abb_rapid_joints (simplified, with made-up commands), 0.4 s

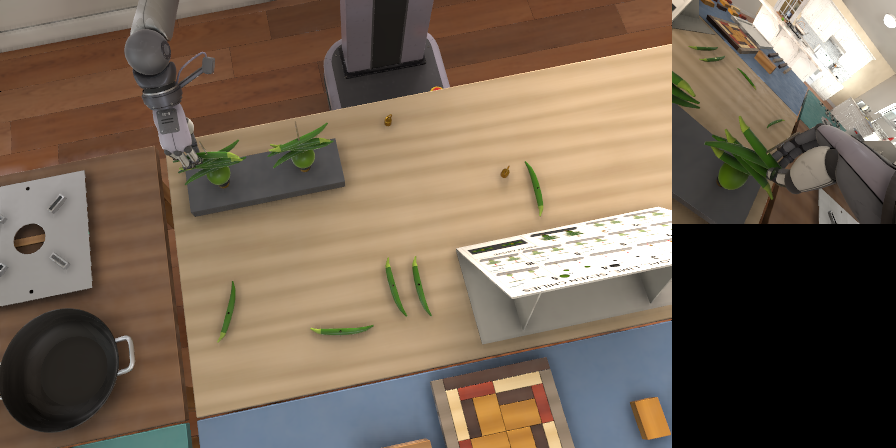R joints 146 84 39 73 -75 -57 -11, 499 -512 169, 6 7 -100, 100 -7 5, 6, tips 12 30 105, 19 49 105, 5 48 105, -9 37 46. Torso joints 709. Base. Camera 984 -310 1109, -31 3 -95, 19 98 -3
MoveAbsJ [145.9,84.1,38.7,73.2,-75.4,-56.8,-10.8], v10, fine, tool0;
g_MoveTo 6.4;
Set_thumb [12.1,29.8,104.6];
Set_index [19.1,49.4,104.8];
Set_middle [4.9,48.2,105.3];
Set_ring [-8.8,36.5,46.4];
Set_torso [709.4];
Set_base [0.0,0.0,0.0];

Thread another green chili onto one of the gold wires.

MoveAbsJ [146.0,84.0,38.8,73.1,-75.3,-57.0,-10.8], v10, fine, tool0;
g_MoveTo 15.0;
Set_thumb [11.9,24.8,104.8];
Set_index [18.4,54.0,104.8];
Set_middle [4.9,53.0,105.5];
Set_ring [-8.8,36.6,46.3];
Set_base [0.0,0.1,0.0];
